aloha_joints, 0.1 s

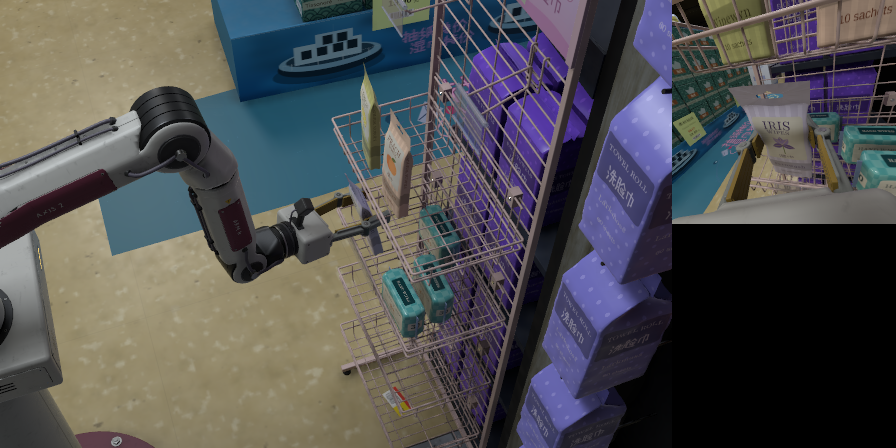R joints -4 72 103 -10 -75 -2, 739 95 127, 96 23 -17, 24 -97 5, 61. Camera 353 -882 1343, 20 61 -77, 94 -34 -3
[-0.067, 1.257, 1.796, -0.174, -1.313, -0.031, 0.42]

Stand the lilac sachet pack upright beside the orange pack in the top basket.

[-0.014, 1.229, 1.902, -0.224, -1.464, -0.041, 0.42]
